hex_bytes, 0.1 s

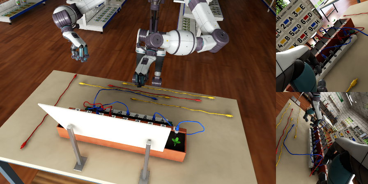R -314 633 964, -4 94 -32, 77 -17 -61, 12, tips 24 35 133, 26 81 136, 9 54 92. L 56 712 867, 10 99 -11, 46 5 89, 9, tips 24 -37 134, 26 -79 135, 9 -55 93. Base. Camera 861, 3 66 75, 100 -4 0

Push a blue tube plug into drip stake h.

82482A7C882274F78AE5880080080080080080080080080073E8A38A07E884E7B2ECA800800800800800800800800800800800800
